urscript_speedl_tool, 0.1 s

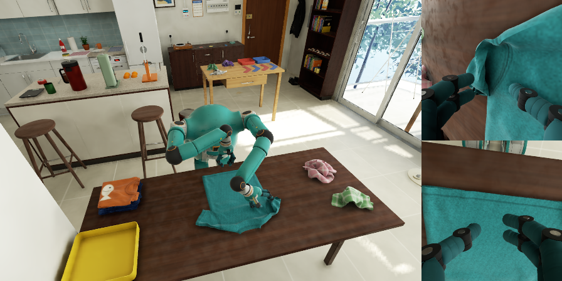R 51 860 970, 0 100 0, 93 0 37, 27, tips 0 -22 145, 12 22 146, -12 22 146. L 237 913 724, 63 76 15, -75 65 -16, 43, tips 0 31 145, 12 -30 146, -12 -30 146. Base. Camera 959, -3 58 82, 100 5 0

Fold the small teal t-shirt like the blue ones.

speedl(in_tool([0.000, 0.000, 0.000, 0.00, 0.00, 0.00]), a=5) # right
rq_move(201) # right
set_thumb([0.000, 0.000, 0.000]) # right
set_index([0.000, 0.000, 0.000]) # right
set_middle([0.000, 0.000, 0.000]) # right
speedl(in_tool([0.000, -0.043, 0.050, 0.00, 0.00, 0.00]), a=5) # left
rq_move(167) # left
set_thumb([0.000, 0.000, 0.000]) # left
set_index([0.000, 0.000, 0.000]) # left
set_middle([0.000, 0.000, 0.000]) # left
set_base([0.000, 0.000, 0.00])
